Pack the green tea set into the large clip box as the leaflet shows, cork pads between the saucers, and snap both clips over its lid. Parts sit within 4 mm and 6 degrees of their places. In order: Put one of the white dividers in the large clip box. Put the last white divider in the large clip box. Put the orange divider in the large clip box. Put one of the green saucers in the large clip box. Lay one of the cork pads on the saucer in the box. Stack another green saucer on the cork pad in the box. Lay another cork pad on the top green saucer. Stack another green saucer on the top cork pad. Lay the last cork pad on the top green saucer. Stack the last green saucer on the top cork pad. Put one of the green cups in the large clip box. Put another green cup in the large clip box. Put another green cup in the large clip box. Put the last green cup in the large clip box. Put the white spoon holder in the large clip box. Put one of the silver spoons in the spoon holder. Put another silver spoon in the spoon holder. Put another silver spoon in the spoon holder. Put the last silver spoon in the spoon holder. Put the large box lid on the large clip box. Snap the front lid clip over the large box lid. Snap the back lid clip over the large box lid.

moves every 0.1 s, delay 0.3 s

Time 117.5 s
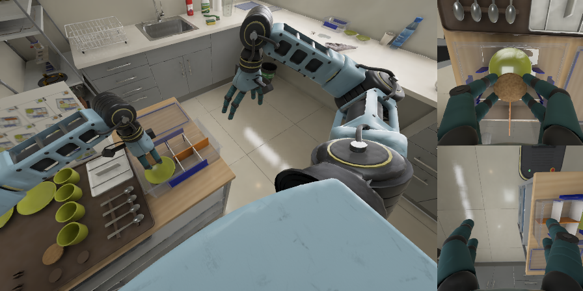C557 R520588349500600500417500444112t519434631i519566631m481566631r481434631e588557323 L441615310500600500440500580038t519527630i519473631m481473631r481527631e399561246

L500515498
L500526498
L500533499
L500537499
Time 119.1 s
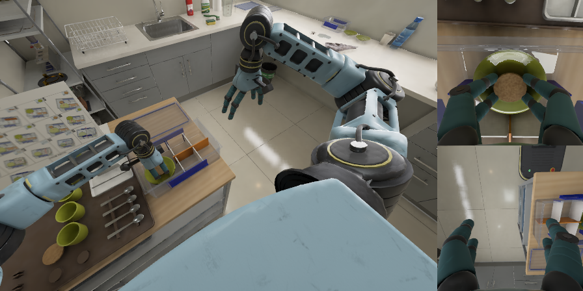C557 R520588349500600500417500444112t519434631i519566631m481566631r481434631e588557323 L441637310500600500440500580038t519527630i519473631m481473631r481527631e401571245

hold
L499499498
hold
hold
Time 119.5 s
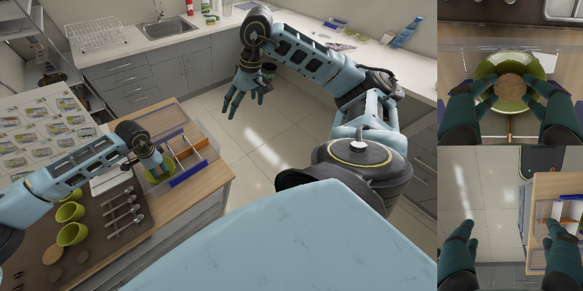C557 R520588349500600500417500444112t519434631i519566631m481566631r481434631e588557323 L440637310500600500440500580038t519527630i519473631m481473631r481527631e401571245

hold
Lt500496500i501509498m501509498r501491498
L500499499t500499500i500503499m500503499r500497499
Lt500501500i500499500m500499500r500501500
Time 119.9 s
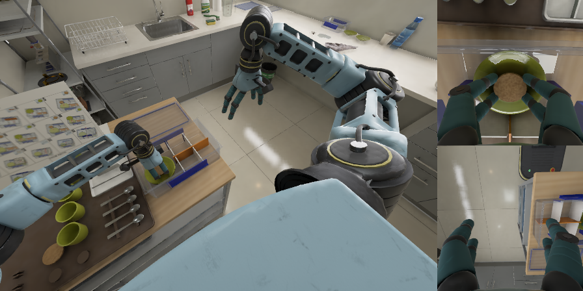C557 R520588349500600500417500444112t519434631i519566631m481566631r481434631e588557323 L440637310500600500440500580038t519527630i519473631m481473631r481527631e400571245

L500497499t500503500i500497500m500497500r500503500
L500490498i500497500m500497500
L500480498r500502500
L500466498i500498500m500498500
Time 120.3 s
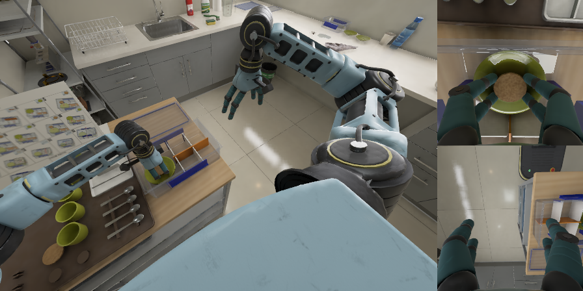C557 R520588349500600500417500444112t519434631i519566631m481566631r481434631e588557323 L440637310500600500440500580042t519529631i519471631m481471631r481529631e400571245

L500455499t500501500
L500447499r500501500
L500446499
L500453499
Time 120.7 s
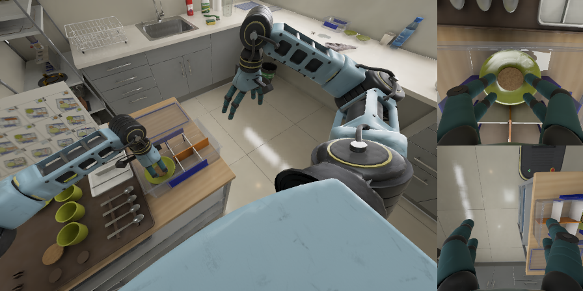C557 R520588349500600500417500444112t519434631i519566631m481566631r481434631e588557323 L440627310500600500440500580045t519531631i519469631m481469631r481531631e399567245

L500463498t500501500
L500478498
hold
hold
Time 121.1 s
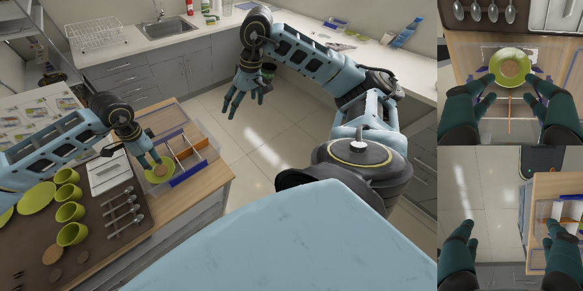C557 R520588349500600500417500444112t519434631i519566631m481566631r481434631e588557323 L440611310500600501440500580046t519531631i519469631m481469631r481531631e398560246

hold
L499499499
hold
B499501497
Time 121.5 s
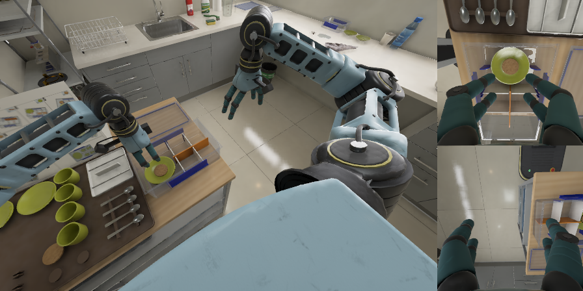C557 R520588349500600500417500444112t519434631i519566631m481566631r481434631e588557323 L441608310500600500440500580047t519532631i519469631m481469631r481531631e398559246

B497504486
B493509472
B490514458
B487518447
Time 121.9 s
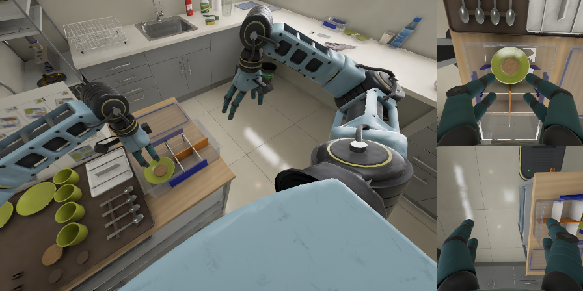C557 R520588349500600500417500444112t519434631i519566631m481566631r481434631e588557322 L440608310500600500440500580047t519532631i519469631m481469631r481531631e398559246

L500499497 B486521437
B484523431
B484524428
B484524428
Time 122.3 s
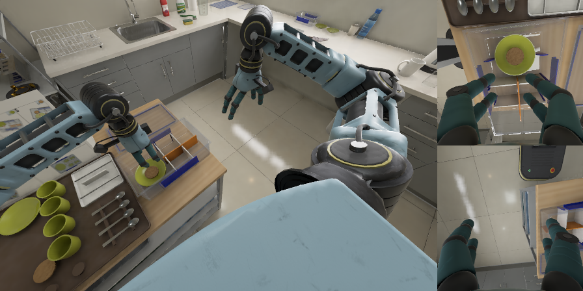C557 R520588349500600500417500444112t519434631i519566631m481566631r481434631e588557323 L440608310500600500440500580047t519532631i519469631m481469631r481531631e398559246

B485523432
B486521439
B488517448
B490513460
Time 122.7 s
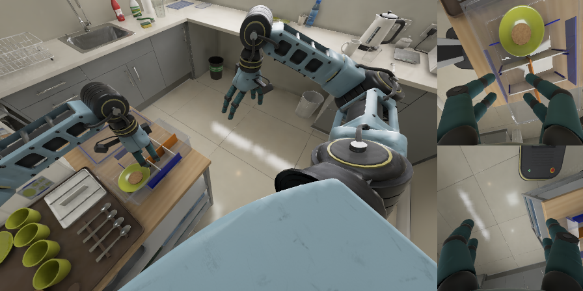C557 R520588349500600500417500444112t519434631i519566631m481566631r481434631e588557323 L440608310500600500440500580047t519532631i519469631m481469631r481531631e398559246

B494508474
B497504489
hold
hold
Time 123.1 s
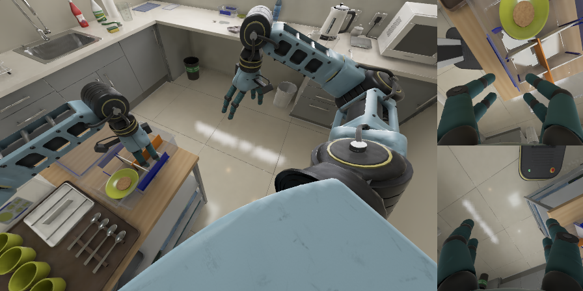C556 R520588350500600500417500444112t519434631i519566631m481566631r481434631e588558324 L440608310500600500440500580047t519532631i519469631m481469631r481531631e398559247

hold
hold
L493499492500497500500t500505500i500494500m500495500r500505500
L483500485500494500500t500517500i500483500m500483500r500517500
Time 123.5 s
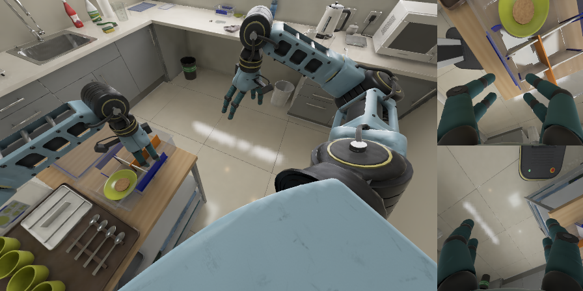C557 R520588349500600500417500444112t519434631i519566631m481566631r481434631e588557323 L440608310500600500440500580047t519532631i519469631m481469631r481531631e398559246

L468502474500490500500t500528500i500472500m500472500r500528500
L456502464500486500500t500529499i500468498m500468498r500532498
L445503455500482500500t499520498i500477498m500477498
L439503449500479500500
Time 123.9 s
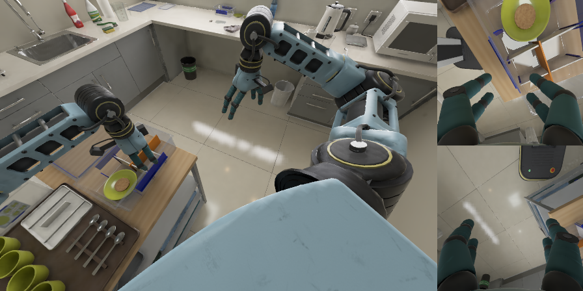C557 R520588349500600500417500444112t519434631i519566631m481566631r481434631e588557323 L436608306500600500435500576079t519549631i519454632m481454632r481546632e394559241

L435503446499478500500r500505499
L434503445499477500500
L434503445499477500500
L434504445499477500500
